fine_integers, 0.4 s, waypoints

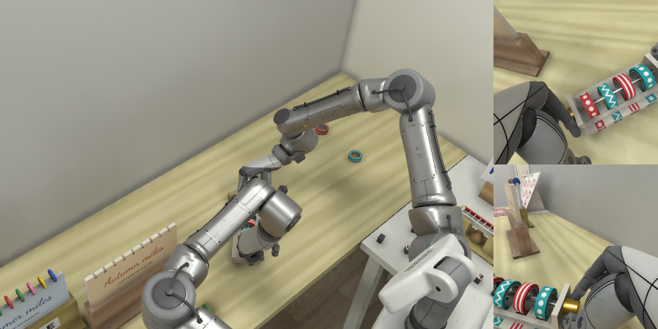R 596 -251 54, -22 54 -82, 86 49 9, 8, tips 16 33 134, 17 66 135, 7 49 68, -11 46 60. L 466 -125 67, -25 -36 -90, -76 -50 41, 17, tips 14 -25 134, 17 -69 134, 7 -47 80, -11 -44 71. Base. Camera 68 688 1321, 35 -60 -72, -82 -56 7
59571,-25060,5362,-12776,-22758,-5170,811,1566,3276,13383,1740,6550,13536,670,4864,6750,-1071,4618,6020,46566,-12482,6724,23936,-12351,-756,1664,1440,-2507,13390,1727,-6887,13422,691,-4697,7990,-1069,-4358,7119,0,0,0

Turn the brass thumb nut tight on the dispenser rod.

59638,-25065,5332,-12774,-22741,-5172,0,1466,7277,11483,2617,2055,10765,664,4865,6742,-1067,4537,6084,47974,-11625,9091,23815,-12239,-846,2109,1425,-2464,13389,1617,-7741,13545,685,-4697,7977,-1071,-4355,7093,4,-4,-1
